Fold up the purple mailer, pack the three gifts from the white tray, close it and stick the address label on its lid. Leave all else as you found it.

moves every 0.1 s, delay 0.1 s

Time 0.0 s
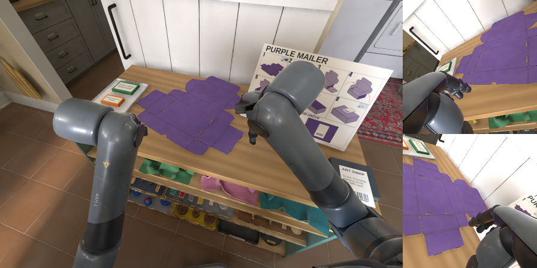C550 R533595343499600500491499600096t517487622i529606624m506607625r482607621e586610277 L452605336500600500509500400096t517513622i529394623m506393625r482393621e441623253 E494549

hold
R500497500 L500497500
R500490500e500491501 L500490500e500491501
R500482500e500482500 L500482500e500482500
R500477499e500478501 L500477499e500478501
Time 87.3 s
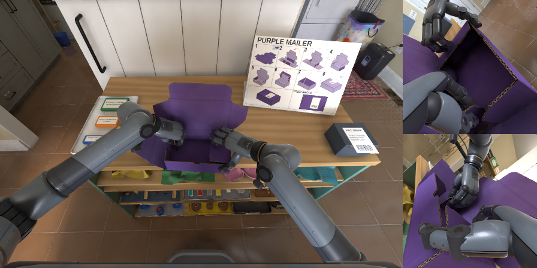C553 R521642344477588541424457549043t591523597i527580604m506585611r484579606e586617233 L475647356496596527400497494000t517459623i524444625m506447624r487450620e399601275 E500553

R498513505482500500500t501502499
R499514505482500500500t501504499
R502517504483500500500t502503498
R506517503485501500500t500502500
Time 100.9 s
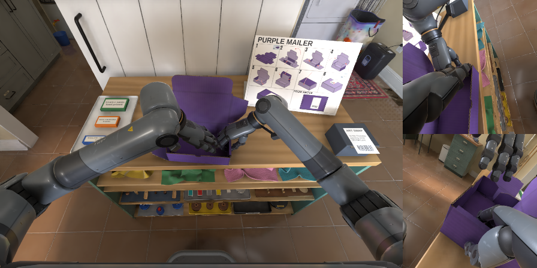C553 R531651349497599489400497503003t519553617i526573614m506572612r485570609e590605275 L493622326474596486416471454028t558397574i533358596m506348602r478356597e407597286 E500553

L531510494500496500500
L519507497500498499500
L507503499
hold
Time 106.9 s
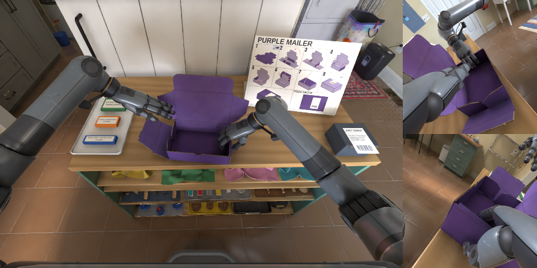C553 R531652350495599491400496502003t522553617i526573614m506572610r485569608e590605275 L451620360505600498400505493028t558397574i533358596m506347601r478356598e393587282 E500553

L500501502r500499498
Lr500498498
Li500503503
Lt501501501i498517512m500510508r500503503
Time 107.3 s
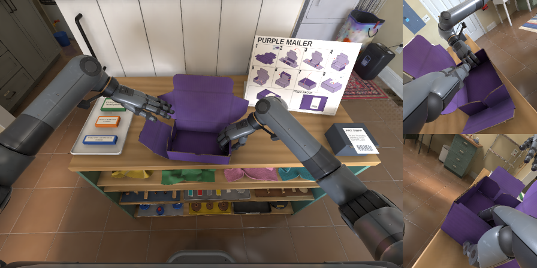C553 R531652350495599491400496502003t522553617i526573614m506572610r485569608e590605276 L450620361505600498400505494028t558397574i533358596m506347601r478356597e393587282 E500553

Lt503502501i496540515m500534517r502521515
Lt506505503i495547508m500554513r505546517
Lt508507504i496540498m500550502r505555506
Lt506506504i498522495m500533495r504544495
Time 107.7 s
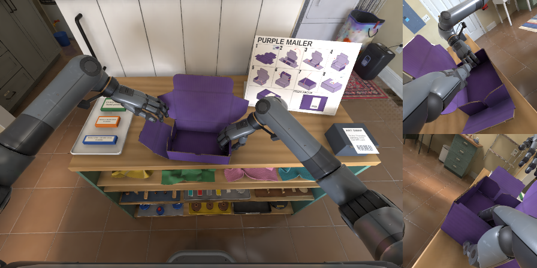C553 R531652350495599491400495502003t522553617i526573614m506572610r485569608e590605276 L450620361505600498400505493000t561399575i529394612m506380618r480376611e393587282 E500553

Li499510497
Li500506497m500508497r501508496
Li500503498
Lt504509506
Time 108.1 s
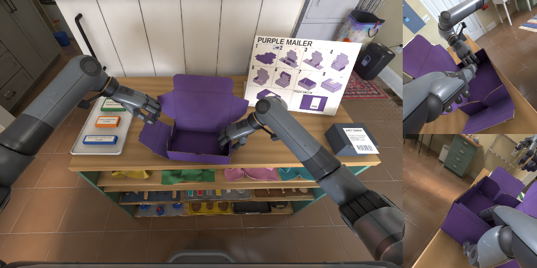C553 R531652350495599491400495502003t522553617i526573614m506572610r485569608e590605276 L450620361505600498400505493000t566404579i527417606m506413613r484420606e393587282 E500553

Lt502509505
Lt502509505
Lt502512506
Lt505515508
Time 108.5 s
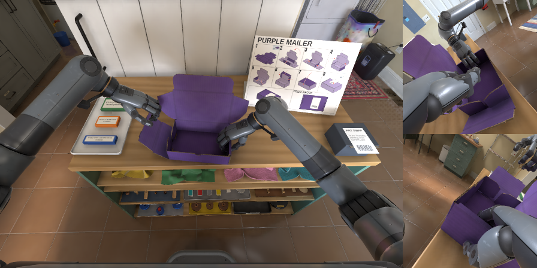C553 R531652350495599491400495502003t522553617i526573614m506572610r485569608e590605276 L450620361505600498400505493000t568412584i527419605m506415611r484421606e393587282 E500553

Lt506517510
Lt508520509
Lt508520507
Lt508519504
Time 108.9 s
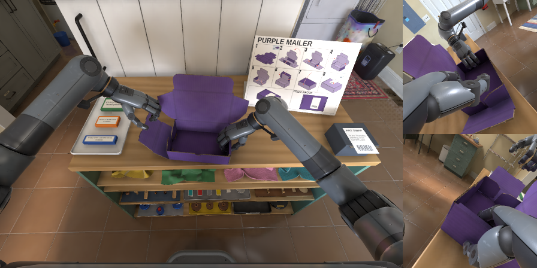C553 R531652350495599491400495502003t522553617i526573614m506572610r485569608e590605276 L450620361505600498400505493000t574431594i527419605m506415611r484421606e393587282 E500553

Lt508519502
Lt508519501
Lt508520500
Lt507520499
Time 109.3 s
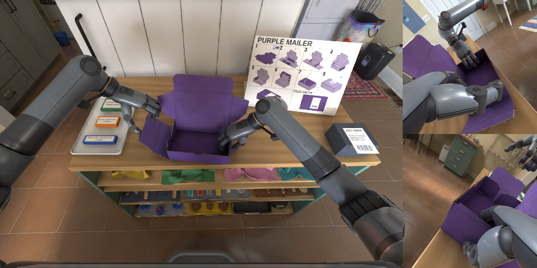C553 R531652350495599491400495502003t522553617i526573614m506572610r485569608e590605276 L450620361505600498400505493020t584454599i527419605m506415611r484421606e393587282 E500553

Lt505516498
Lt503510499
L500503504
hold
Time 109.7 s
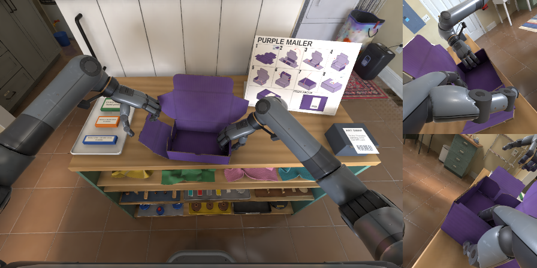C553 R531652350495599491400495502003t522553617i526573614m506572610r485569608e590605276 L450620361505600498400505493041t591474597i527419605m506415611r484421606e393587282 E500553

hold
hold
L502506503504501499500
L505511504508501498500
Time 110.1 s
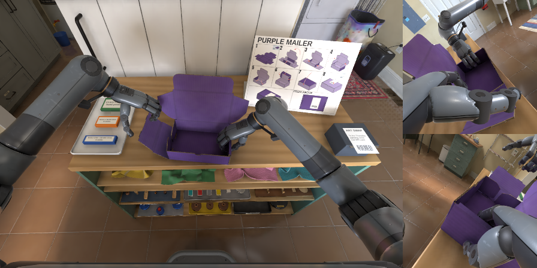C553 R531652350495599491400495502003t522553617i526573614m506572610r485569608e590605276 L451621361505600498400505493042t592475597i527419605m506415611r484421606e393587282 E500553

L507515504512501498500
L509517505515501497500
L512518507516501496500
L514517511514501497500
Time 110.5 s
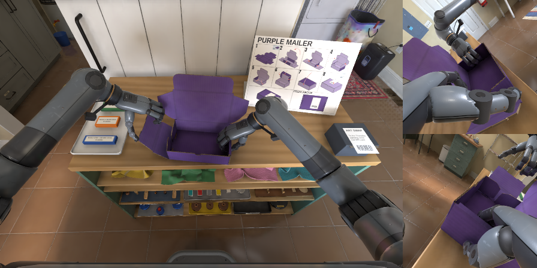C553 R531652350495599491400495502003t522553617i526573614m506572610r485569608e590605276 L454626363509598515401509496042t592475597i527419605m506415611r484421606e393591277 E500553

L513512518509501498500
L512505526
L507502530
L502502530
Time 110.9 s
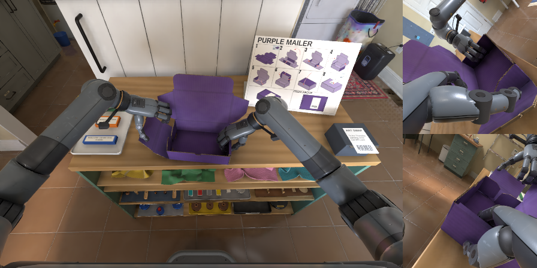C553 R531652350495599491400496502003t522553617i526573614m506572610r485569608e590605276 L460631370513595529401513499042t592475597i527419605m506415611r484421606e397595278 E500553

L500501525
L496500518
L481498508
L464496500
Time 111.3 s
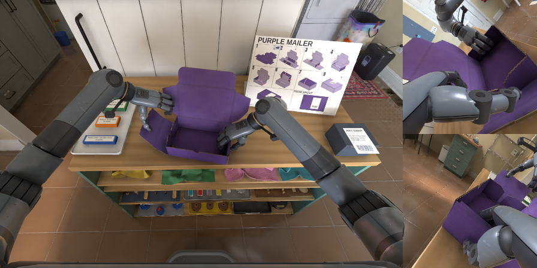C553 R530652350495599491400495502003t523554616i526574614m506572610r485567608e590605275 L460631380513595529401514499042t592475597i527419605m506415611r484421606e402593286 E500553

L457498491
L458500483
L462500477
L466501474499499500500
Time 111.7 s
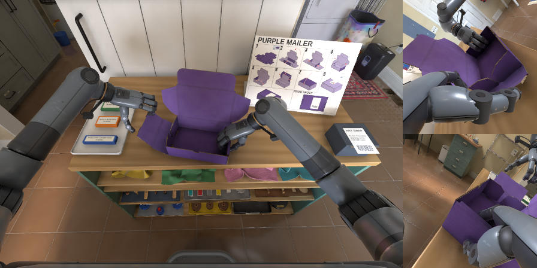C553 R531652350495599491400495502003t523554616i526574614m506572610r485567608e590605275 L443629376513595529401514499042t592475597i527419605m506415611r484421606e395592279 E500553

L472502475493496498500
L478505478487493495500
L485513481485493493500
L490524485487494492500
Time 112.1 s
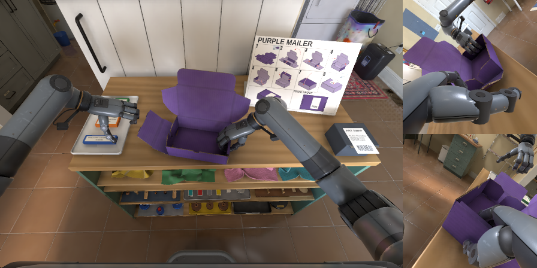C553 R531652350495599491400495502003t523554616i526574614m506572610r485567608e590605276 L430630365515597521402517492042t592475597i527419605m506415611r484421606e388590269 E500553

L497537493492497492500
L506544499497500494500
L521527500499501497500
L533504499500500500500
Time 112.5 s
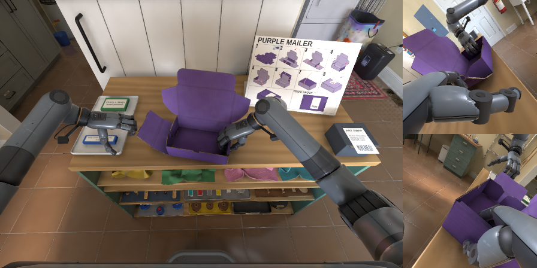C553 R531652350495599491400495502003t523554616i526574614m506572610r485567608e590605275 L428644360525596510405526485042t592475597i527419605m506415611r484421606e391595267 E500553

L537491497504496503500
L533487496507493505500
L520491497505495503500
L507497500
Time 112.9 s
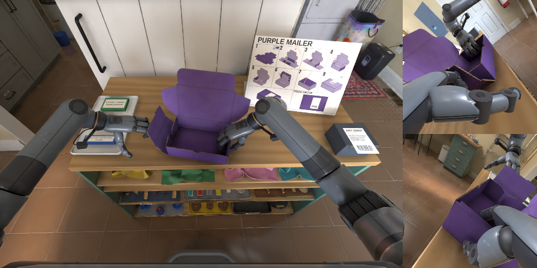C553 R530652350495599491400495502003t523554616i526574614m506572610r485567608e590605275 L442642358521596516405524481042t592475597i527419605m506415611r484421606e391598262 E500553

hold
hold
L514493499503495503500
L528487495507491505500
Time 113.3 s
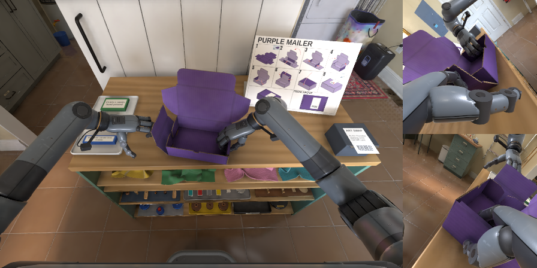C553 R530652350495599491400495502003t523554616i526574614m506572610r485567608e590605275 L444641357520596518405524480042t592475597i527419605m506415611r484421606e391598261 E500553

L528490493511492501500
L521496495513493496500
L517500497513493493500
L516501497513494493500
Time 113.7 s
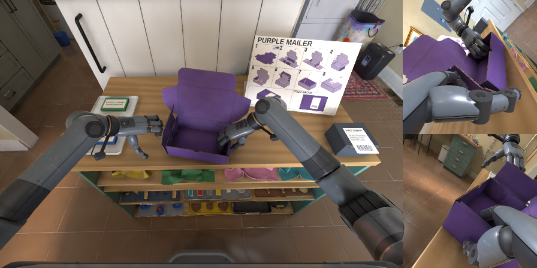C553 R530652350495599491400495502003t523554616i526574614m506572610r485567608e590605275 L454637355516593534408527472042t592475597i527419605m506415611r484421606e390601252 E500553

L517502496513495493500
L519504495513496493500
L519504494513496493500
L519503495512497493500
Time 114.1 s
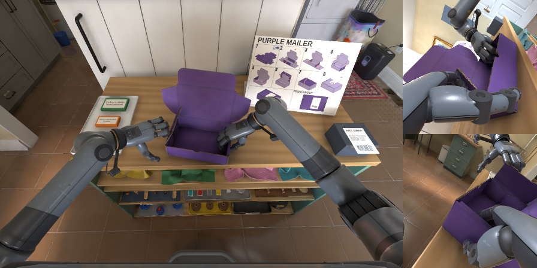C553 R530652350495599491400495502003t523554616i526574614m506572610r485567608e590605275 L462637353523582553414543471042t592475597i527419605m506415611r484421606e396607241 E500553

L520503501508500495500
L520502508504503498500
L520504512496504500500
L519505513490504502500
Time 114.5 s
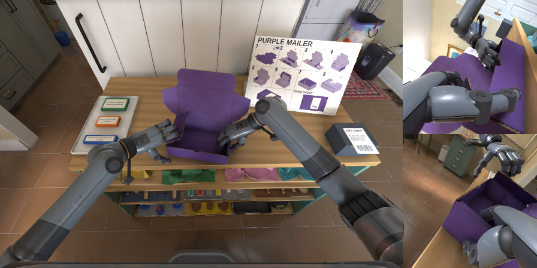C553 R531652350495599491400495503003t523554616i526574614m506572610r485567608e590605276 L470637353529572563418553477041t592475597i527420604m506415611r484421606e400610238 E500553

L515507510488503502500
L510507507489502501500
L508507506490501500500
L507508506489500500500
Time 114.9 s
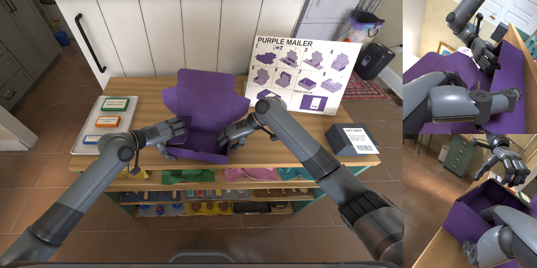C553 R530652350495599491400495502003t523554616i526574614m506572610r485567608e590605275 L477639356530581550416547473042t592475597i527420604m506415611r484421606e403612248 E500553

L507511506486500501500
L506514506483501501500
L505512505483501501500
L503510503483500501500
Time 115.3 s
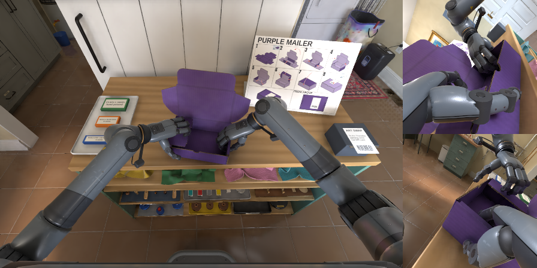C553 R530652350495599491400495502003t523554616i526574614m506572610r485567608e590605276 L479643357530590532415540465042t592475597i527419605m506416611r484421606e405612256 E500553

L502510502484500502500
L501512502484500502500
L498512503485500502500
L494511503487500502500
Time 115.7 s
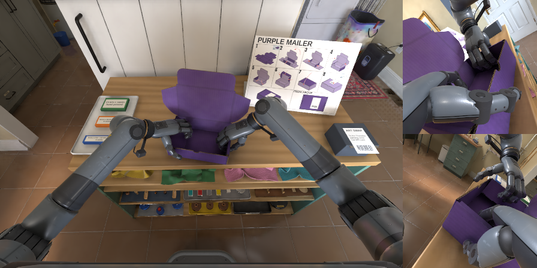C553 R530652350495599491400495502003t523554616i526574614m506572610r485567608e590605276 L480647356527596509414529457042t592475597i527419605m506415611r484420605e407611264 E500553

L491508502485499502500
L489504501484499502500
L492502502489500501500
L497501502
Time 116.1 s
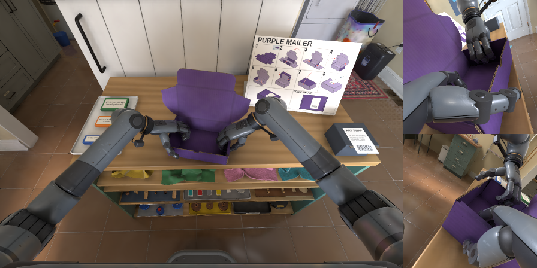C553 R530652350495599491400495502003t523554616i526574614m506572610r485567608e590605275 L477650355524596488414516452042t592475597i527419605m506415611r484419606e407608271 E500553

hold
hold
L497503505500505500500
L495503509500511499500
